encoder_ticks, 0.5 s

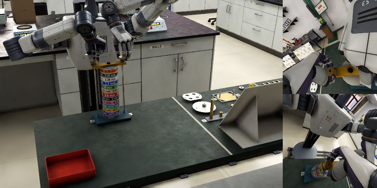R joints 99 30 -73 93 137 -101 -72, 412 -68 314, 0 1 -100, -85 52 0, 30, tips 15 25 124, 24 70 125, 6 69 126, -10 40 66, -22 39 59. L joints 138 25 -102 124 98 -91 116, 409 62 314, 1 0 -100, -92 -39 0, 28, tips 15 -26 125, 24 -68 125, 6 -69 126, -10 -40 66, -22 -39 59. Torso joints 600. Base. Camera 1772 -300 800, -85 29 -43, 32 95 -1
3174,2385,1216,3106,3608,893,1232,30,15,25,124,24,70,125,6,69,126,-10,40,66,-22,39,59,3620,2331,886,3460,3162,1010,3367,28,15,-26,125,24,-68,125,6,-69,126,-10,-40,66,-22,-39,59,600,0,0,2048

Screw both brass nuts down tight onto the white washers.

3179,2405,1213,3127,3598,933,1295,11,16,33,123,24,63,125,6,63,124,-10,41,65,-21,39,59,3605,2361,900,3476,3139,1034,3292,9,16,-38,122,23,-61,125,6,-61,124,-10,-40,63,-21,-39,57,599,0,0,2048
